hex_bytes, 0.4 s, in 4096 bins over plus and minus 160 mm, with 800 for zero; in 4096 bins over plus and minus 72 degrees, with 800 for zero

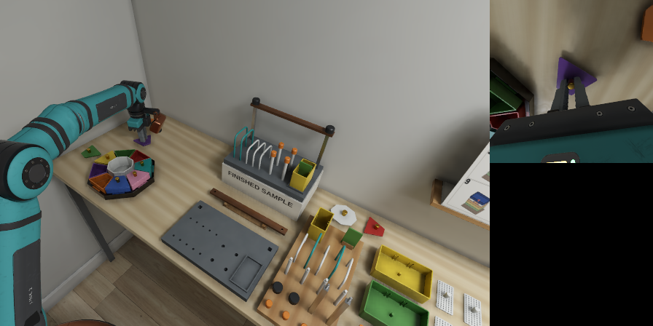R -402 738 931, 0 100 0, 15 0 99, 13. Base. Camera 764, 5 68 73, 100 -7 0

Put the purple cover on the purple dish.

83371F6EF80280077CFEE800800800
